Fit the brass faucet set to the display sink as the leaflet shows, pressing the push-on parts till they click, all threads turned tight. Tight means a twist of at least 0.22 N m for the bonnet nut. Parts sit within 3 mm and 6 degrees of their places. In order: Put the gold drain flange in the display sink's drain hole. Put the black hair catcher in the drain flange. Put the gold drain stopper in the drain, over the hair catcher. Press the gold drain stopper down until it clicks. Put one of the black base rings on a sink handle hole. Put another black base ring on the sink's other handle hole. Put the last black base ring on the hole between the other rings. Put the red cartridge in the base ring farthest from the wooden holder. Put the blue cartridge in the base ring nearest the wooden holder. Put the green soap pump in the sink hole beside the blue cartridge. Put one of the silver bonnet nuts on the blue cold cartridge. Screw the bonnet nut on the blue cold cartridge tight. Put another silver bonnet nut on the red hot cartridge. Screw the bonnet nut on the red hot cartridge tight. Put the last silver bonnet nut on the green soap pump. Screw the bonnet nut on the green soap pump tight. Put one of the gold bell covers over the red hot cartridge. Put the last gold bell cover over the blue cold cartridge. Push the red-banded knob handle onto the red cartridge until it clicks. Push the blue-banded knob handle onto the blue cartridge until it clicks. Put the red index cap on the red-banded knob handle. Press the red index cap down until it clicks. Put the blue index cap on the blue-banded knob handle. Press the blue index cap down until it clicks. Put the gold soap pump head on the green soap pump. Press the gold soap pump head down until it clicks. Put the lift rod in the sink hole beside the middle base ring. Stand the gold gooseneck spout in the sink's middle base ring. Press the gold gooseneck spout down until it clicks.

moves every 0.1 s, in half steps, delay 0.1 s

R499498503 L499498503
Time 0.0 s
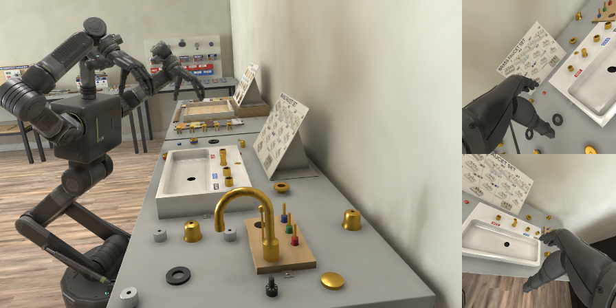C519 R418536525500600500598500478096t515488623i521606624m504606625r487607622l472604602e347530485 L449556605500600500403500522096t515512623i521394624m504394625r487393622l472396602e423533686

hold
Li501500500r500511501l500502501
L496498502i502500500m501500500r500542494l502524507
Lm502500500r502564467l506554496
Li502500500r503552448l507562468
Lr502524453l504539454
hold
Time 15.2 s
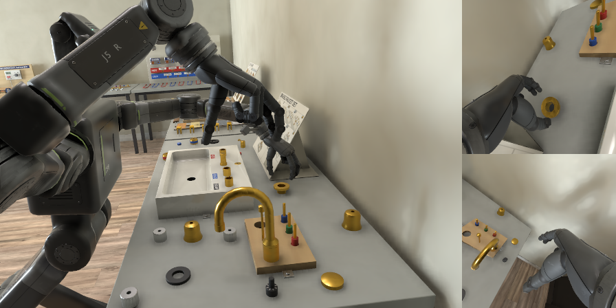C519 R500537384500600500600500509096t515488623i524605624m506606625r490540566l478539560e426528335 L535611511500600499415501553062t515492625i524415625m506415625r490460566l479461560e453559573

hold
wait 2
L497496504
L497494504
hold
hold
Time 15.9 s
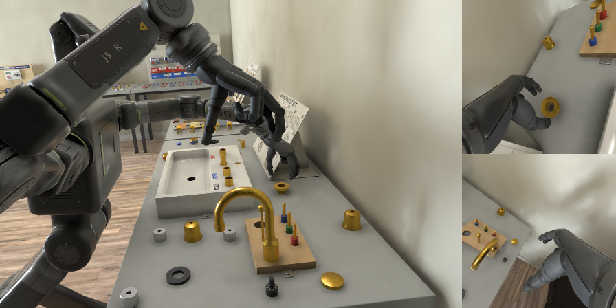C519 R500537384500600500600500509096t515488623i524605624m506606625r490540566l478539560e426528335 L535610511500600499415501553062t515492625i524415625m506415625r490460566l479461560e453559573

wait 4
L497516499
L496532497e503508496
L496540497
L499536498
L497528499
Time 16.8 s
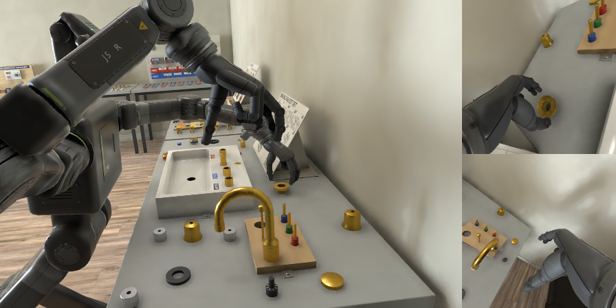C519 R500537384500600500600500509096t515488623i524605624m506606625r490540566l478539560e426528335 L535616511500600499415501553062t515492625i524415625m506415625r490460566l479461560e453560573

L497518499
hold
hold
hold
Lt500494500i500505500m500505500
L499498503
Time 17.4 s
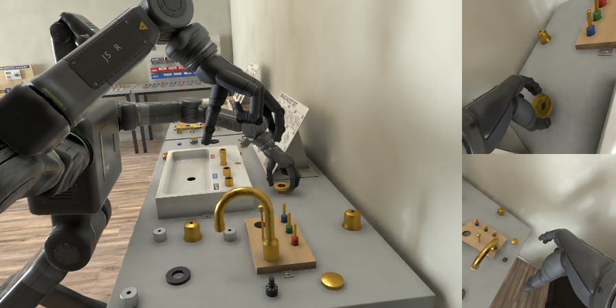C519 R500537384500600500600500509096t515488623i524605624m506606625r490540566l478539560e426528335 L535621510500600499415501553062t515492625i524415625m506415625r490460566l479461560e454563572

Lt500494500i500505500m500505500
Lt500501500i500505500m500505500
Lt500502500i500505500m500505500
Li500505500m501500500
Li500505500
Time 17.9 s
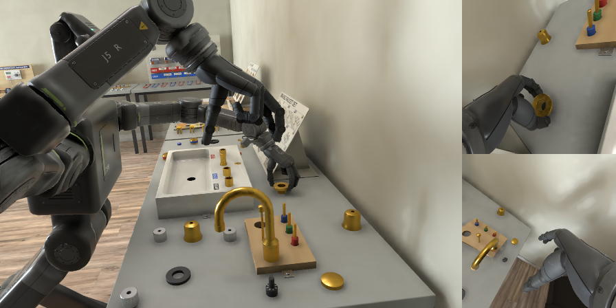C519 R500537384500600500600500509096t515488623i524605624m506606625r490540566l478539560e426528335 L535621510500600499415501553052t515489625i524422626m506422625r490460566l479461560e454563572

Lt500494500i500502500m500503500
Lt501482498i499507499m500509498r500500497l500500498
Lt502472495i499512498m499514497l501500497
Lt502470494i499514497m500513496r500500497
Lt502470493i499516496m499516495r500500497l501499497
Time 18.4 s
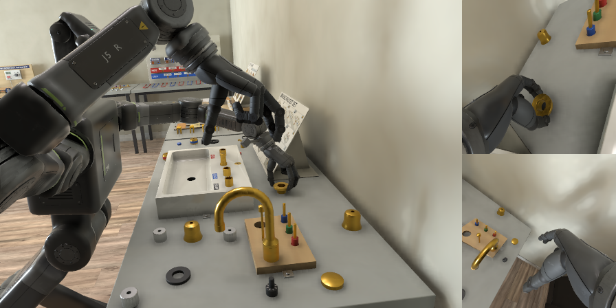C519 R500537384500600500600500509096t515488623i524605624m506606625r490540566l478539560e426528335 L535621511500600499415501553048t515486624i524424626m506423625r490460564l479461558e454563572

L498486501501502497500t502470493i498517496r500500497
L498464501501506497500i498516497l500500498
L496434502500514500500r500500497l500500498
L490408503498524501500
L476396506500530500500m500515496r500499497l500499498
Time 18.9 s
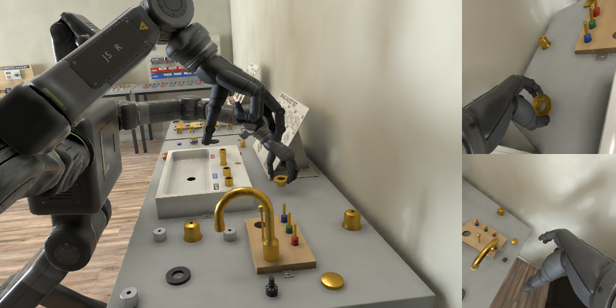C519 R500537384500600500600500509096t515488623i524605624m506606625r490540566l478539560e426528335 L535612511501600500419501559047t515486624i524425625m506424625r490460560l479460554e453560573

L461394512500532500500e482458521
L439408517500532500500r500499498l500499498
L419426523500532500500
L403452528499534503500
L395474532499534503500r500499499l500499499
